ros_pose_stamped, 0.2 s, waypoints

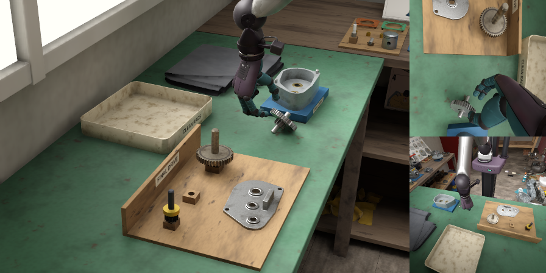R 523 39 89, -32 -59 -74, 35 65 -68, 33, tips 15 23 125, 24 71 125, 6 71 125, -10 40 66, -21 39 59. Camera -77 1358 770, 45 -76 -47, -86 -51 1
pose: {position: {x: 0.5232, y: 0.0394, z: 0.0891}, orientation: {x: -0.226, y: -0.904, z: 0.351, w: 0.089}}
gripper: {position: 0.0326}
thumb: {thumb_x: 0.0153, thumb_y: 0.0231, thumb_z: 0.1248}
index: {index_x: 0.0235, index_y: 0.0706, index_z: 0.1250}
middle: {middle_x: 0.0064, middle_y: 0.0707, middle_z: 0.1252}
ring: {ring_x: -0.0099, ring_y: 0.0402, ring_z: 0.0658}
little: {little_x: -0.0212, little_y: 0.0393, little_z: 0.0593}

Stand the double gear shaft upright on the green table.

pose: {position: {x: 0.5189, y: 0.0319, z: 0.0804}, orientation: {x: -0.226, y: -0.904, z: 0.351, w: 0.089}}
gripper: {position: 0.0320}
thumb: {thumb_x: 0.0153, thumb_y: 0.0232, thumb_z: 0.1248}
middle: {middle_x: 0.0059, middle_y: 0.0703, middle_z: 0.1256}
ring: {ring_x: -0.0100, ring_y: 0.0401, ring_z: 0.0654}
little: {little_x: -0.0209, little_y: 0.0392, little_z: 0.0594}
